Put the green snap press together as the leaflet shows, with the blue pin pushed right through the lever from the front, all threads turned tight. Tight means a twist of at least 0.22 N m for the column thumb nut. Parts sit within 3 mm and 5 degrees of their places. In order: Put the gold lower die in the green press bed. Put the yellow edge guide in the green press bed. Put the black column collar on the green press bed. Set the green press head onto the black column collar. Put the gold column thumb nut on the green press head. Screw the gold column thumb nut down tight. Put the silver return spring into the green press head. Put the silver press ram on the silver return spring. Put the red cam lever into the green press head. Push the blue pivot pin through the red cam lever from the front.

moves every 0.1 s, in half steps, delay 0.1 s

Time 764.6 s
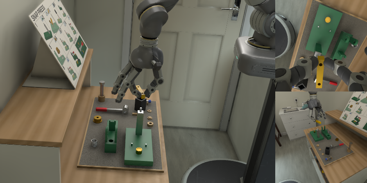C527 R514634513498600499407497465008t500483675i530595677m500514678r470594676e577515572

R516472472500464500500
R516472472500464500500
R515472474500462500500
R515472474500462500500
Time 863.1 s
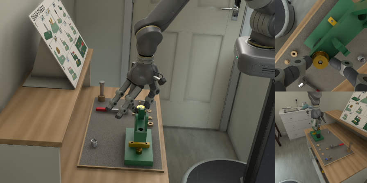C527 R512654522499600500427499432034t500470676i530624657m500528678r470624658e577520560

hold
R502500501500502500500r500503497
hold
hold
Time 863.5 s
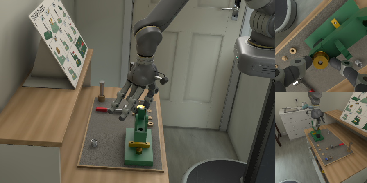C527 R513654522500600500429500430034t500470676i530625657m500528678r470622659e576520560

hold
hold
R499502502
hold
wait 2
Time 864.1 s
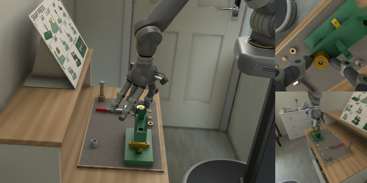C527 R513654522500600500429500430034t500470676i530625657m500528678r470622659e576520560

R500500500500502500500t500504500m500496500r500502498
R500500500500504500500m500495500
R500500500500506500500t500505500m500495500
R500498500500506500500t500499500m500495500r500503497
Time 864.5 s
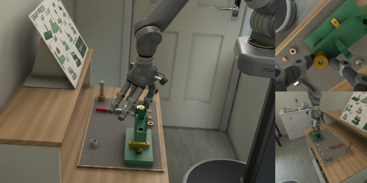C527 R513655522500600500427500432029t500472676i530625657m500525678r470621660e576520560

R500500500500506500500t500509497i500498501m500486495r500502498
R500500500500510500500t500519493i500495504m500472488r500499501
R500500500500538500500t500527489i500492506m500462480r500495504
R500498500500562500500i500492506m500463481r500492506
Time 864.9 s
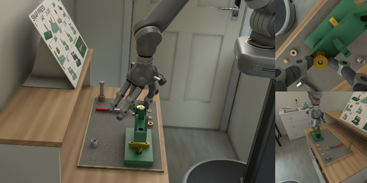C527 R512655522500600500417500444025t500473675i530620661m500522677r470619662e577520558

R501498498500546500500t500526489i500492506m500463481r500492506
Ri500492505r500492506
Ri500492505r500492505
Ri500492505m500463482r500494504
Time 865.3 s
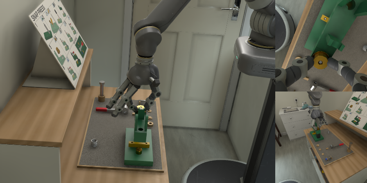C527 R512655522500600500408500461024t500474675i530610667m500521677r470609669e578520557

R501498498500504500500i500492505r500498501
R500498500500520500500i500492505r500497502
R500498500500534500500i500492504
R500498500500526500500i500492504
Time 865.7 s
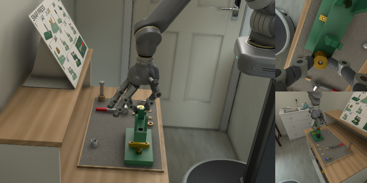C527 R512655522500600500404500474024t500474675i530601673m500521677r470605672e579520555

hold
hold
hold
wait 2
Re505500494
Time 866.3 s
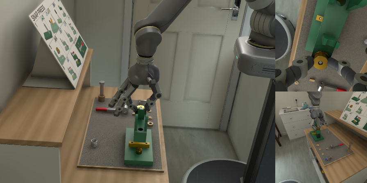C527 R512655522500600500403500477024t500474675i530596676m500522677r470604673e579520555

hold
R500496500
hold
hold
Rt500513496m500480493
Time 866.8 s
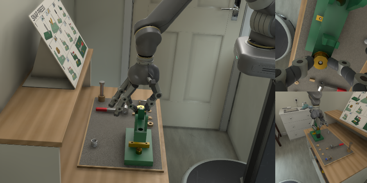C527 R512655522500600500403500477024t500474675i530596676m500522677r470604673e579520554

Rt500501500m500499500
R500494500t500498500m500501500
R500496500t500497500m500502500
Rt500497499m500503499
Rt500497499
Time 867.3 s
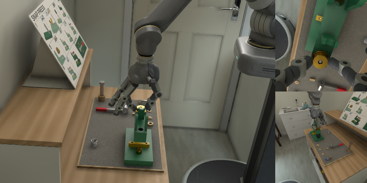C527 R512654522500600500403500477031t500470676i530596676m500524678r470604673e580520554

hold
Rt500499500i500510495m500504500r500507495
R502502501i500519489r500511492
Rt500500501i500520488m500503501r500516489
Ri500518488r500514490
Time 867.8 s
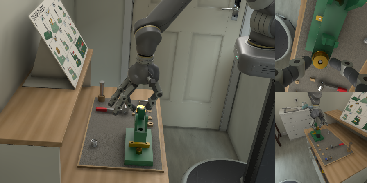C527 R512654522500600500403500478036t500468675i530604672m500528677r470608670e580520554

Rt500499501i500512491r500511492
Ri500508494r500506495
Ri500503497r500503497
R500496500i500503497
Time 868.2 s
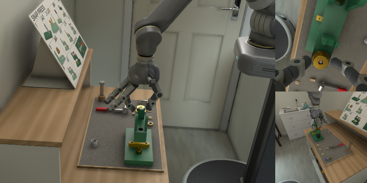C527 R513654522500600500403500478038t500468676i530622659m500530678r470623659e580520554

R500490500i500502498
R500474500r500503497
R500452500
R500430500
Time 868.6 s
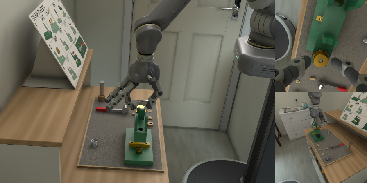C527 R513650522500600500403500478038t500468676i530625657m500530678r470621660e582517556

R499414502498502499500
R492418498496510500500
R482436496491520500500r500504496
R475468492489528499500
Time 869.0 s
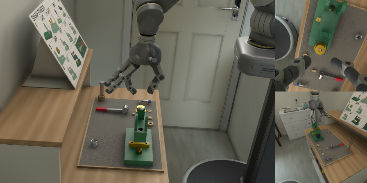C527 R511633521499600497401499483038t500468676i530625657m500530678r470622660e587511560

R471504491487532500500
R471526491486532502500r500503497
R473532492488532503500
R474530490487532505500r500503497
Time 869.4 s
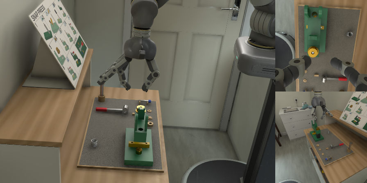C527 R506633519498599489400498504038t500468676i530625657m500530678r470622660e585512561

R474530490486532507500
R474532490486532507500
R474532490486532507500r500503497
R474530490487532509500
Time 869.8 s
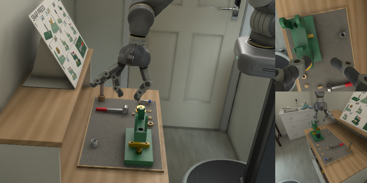C527 R499641516489597480405496532038t500468676i530625657m500530678r470621660e581516560

R474530490489532510500
R475530488489532510500r500503497
R475532488489532510500
R474530490490532511500r500503497
